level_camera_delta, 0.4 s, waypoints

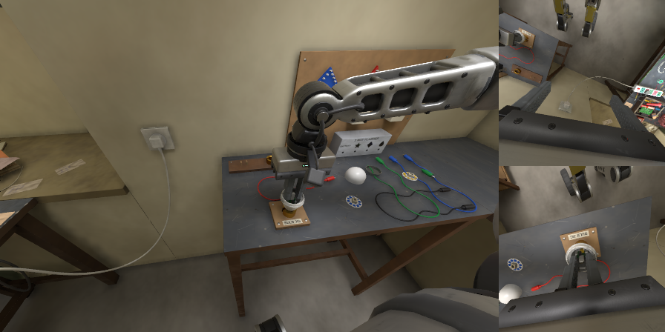R 104 304 261, 0 100 0, -99 0 -14, 16. L -240 -43 191, 0 100 0, -94 0 -34, 110. Base. Head -20 40. Camera 1241, 0 64 77, 100 0 0

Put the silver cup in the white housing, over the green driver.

R501486501 L500500500 B500500500 E500500
